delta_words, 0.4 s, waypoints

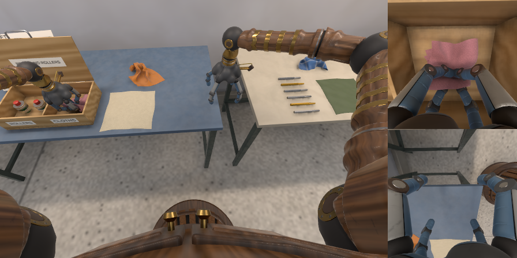R 150 654 623, 0 100 0, -66 0 -75, 160, tips 0 -90 179, 90 0 179, 0 90 179, -90 0 179. L -680 755 605, -1 99 15, 66 -11 74, 7, tips 0 14 174, 11 5 172, -2 -13 173, -13 -3 174. Base. Camera 793, 0 86 52, 100 0 0

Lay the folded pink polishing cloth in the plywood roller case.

R right 1 tipaway 0 close 1t500500499i500500499m500501500r500500500 L down 4 near 4 tipnear 2 close 7t500490494i485495490m502515490r518503488 B500500500
